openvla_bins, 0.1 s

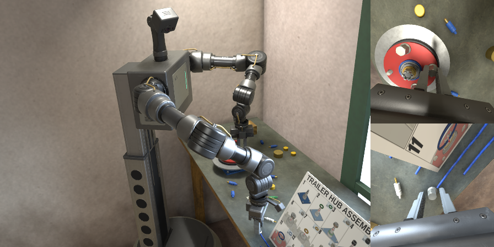R 282 398 1325, 9 90 42, -43 42 -80, 34. L 286 124 1736, 9 90 42, 99 -6 -9, 17. Base. Camera 971, -9 -90 -43

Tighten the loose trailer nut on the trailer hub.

128 128 128 128 128 128 78 128 128 128 132 169 147 23 128 128 128
